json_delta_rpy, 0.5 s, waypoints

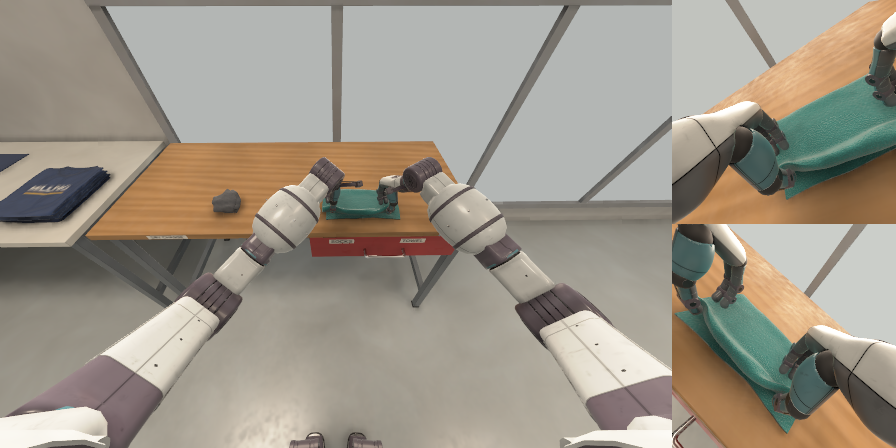R 800 -198 882, 0 0 -100, 96 29 0, 36, tips 21 30 153, 29 86 154, 6 86 154. L 808 16 882, 0 -1 -100, -100 -10 0, 35, tips 22 -30 153, 30 -86 154, 6 -86 154. Base. Head 0 49. Camera 157 0 1500, 66 0 -75, 0 -100 0

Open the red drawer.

{"right": {"position": {"x": -1.6, "y": -0.6, "z": 22.1}, "rotation": {"roll": 0.3, "pitch": -0.2, "yaw": 0.0}, "thumb": {"thumb_x": -0.1, "thumb_y": 0.2, "thumb_z": 0.0}, "index": {"index_x": 0.0, "index_y": 0.4, "index_z": 0.0}, "middle": {"middle_x": 0.0, "middle_y": 0.0, "middle_z": -0.2}}, "left": {"position": {"x": 0.2, "y": 2.9, "z": 28.8}, "rotation": {"roll": 0.0, "pitch": 0.0, "yaw": -0.5}, "grip": 0.41, "thumb": {"thumb_x": 0.0, "thumb_y": 8.2, "thumb_z": 0.0}, "index": {"index_x": 0.0, "index_y": -7.7, "index_z": 0.0}, "middle": {"middle_x": 0.0, "middle_y": -8.7, "middle_z": 0.0}}, "base": {"forward": 0.0, "left": 0.1, "turn_left": 0.0}}
